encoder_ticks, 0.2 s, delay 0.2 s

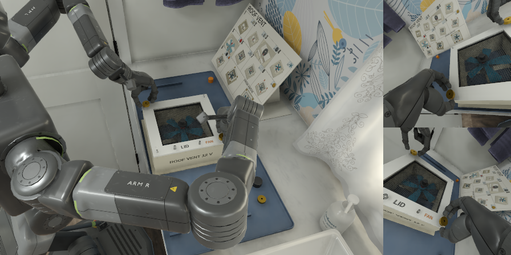R joints 105 54 -112 95 114 -45 -28, 501 -208 121, 0 -1 -100, 51 86 -1, 30, tips 15 25 124, 24 69 125, 6 70 125, -10 40 66, -22 39 59. L joints 108 30 -111 131 57 -80 109, 385 71 120, 0 -1 -100, -100 -5 0, 29, tips 15 -25 124, 24 -69 125, 7 -69 125, -10 -40 66, -21 -39 60. Torso joints 347. Base. Camera 38 -630 822, 42 53 -74, 80 -61 2
3246,2657,770,3133,3349,1533,1727,30,15,25,124,24,69,125,6,70,125,-10,40,66,-22,39,59,3281,2390,787,3534,2702,1133,3292,29,15,-25,124,24,-69,125,7,-69,125,-10,-40,66,-21,-39,60,347,0,0,2048

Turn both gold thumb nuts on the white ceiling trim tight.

3134,2528,900,2864,3555,1170,1105,30,15,24,124,24,69,125,6,70,125,-10,40,65,-21,39,59,3270,2221,808,3380,2939,899,3726,30,15,-24,124,24,-68,125,7,-69,125,-10,-40,66,-21,-39,60,348,0,0,2048
